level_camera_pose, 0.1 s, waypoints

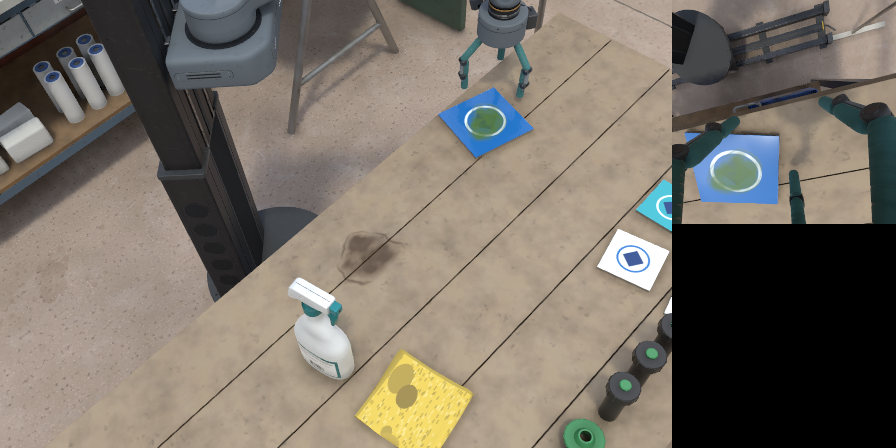R 241 1172 1163, -1 100 0, 30 0 95, 128. Base. Camera 1190, -9 83 56, 99 10 0
R560793541499600500530500595128 B500500500

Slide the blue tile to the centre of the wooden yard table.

R560793541500600500530500595128 B500500499
